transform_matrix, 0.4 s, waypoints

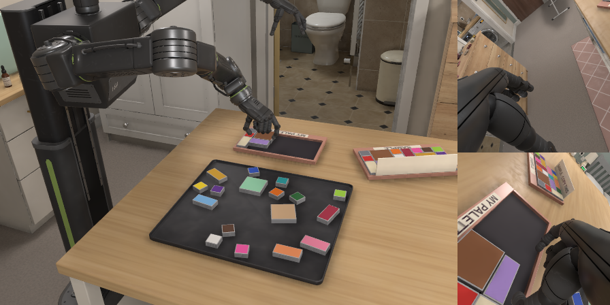R 513 8 898, 0 0 -100, 97 -23 0, 41, tips 12 3 99, 13 75 99, 5 37 57, -8 34 50, -18 34 46. L 539 359 1091, 0 0 -100, -98 -20 0, 81, tips 13 10 103, 18 -89 104, 3 -90 105, -11 -90 102, -24 -88 86. Base. Camera 704 -1089 1496, -22 83 -50, 97 23 -5
right matrix: 0.230 0.973 0.000 0.513 0.973 -0.230 0.001 0.008 0.001 0.000 -1.000 0.898; gripper: 0.041; thumb: 0.012 0.003 0.099; index: 0.013 0.075 0.099; middle: 0.005 0.037 0.057; ring: -0.008 0.034 0.050; little: -0.018 0.034 0.046
left matrix: 0.202 -0.979 -0.001 0.539 -0.979 -0.202 0.004 0.359 -0.004 0.001 -1.000 1.091; gripper: 0.081; thumb: 0.013 0.010 0.103; index: 0.018 -0.089 0.104; middle: 0.003 -0.090 0.105; ring: -0.011 -0.090 0.102; little: -0.024 -0.088 0.086
base: 0.000 0.000 0.000

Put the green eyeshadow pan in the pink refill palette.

right matrix: 0.409 0.913 0.003 0.563 0.913 -0.409 0.000 -0.086 0.001 0.003 -1.000 0.903; gripper: 0.022; thumb: 0.014 0.014 0.092; index: 0.013 0.065 0.092; middle: 0.005 0.036 0.062; ring: -0.009 0.034 0.056; little: -0.018 0.032 0.051
left matrix: 0.202 -0.979 -0.001 0.539 -0.979 -0.202 0.004 0.359 -0.005 0.000 -1.000 1.091
